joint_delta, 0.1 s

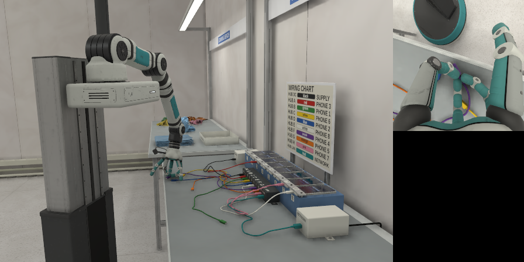R joints -86 89 60 6 49 9, 73 517 860, -9 -31 -95, 27 91 -32, 8, tips 0 -10 130, 94 -30 143, 8 9 132, -10 10 132, -94 -30 143. Torso joints 994. Base. Camera 677 -1050 1366, -27 95 -16, 96 27 -3

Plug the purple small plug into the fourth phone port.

R502474522492512479497t500500500i500500500m497500499r503499499l500500500 B500500500
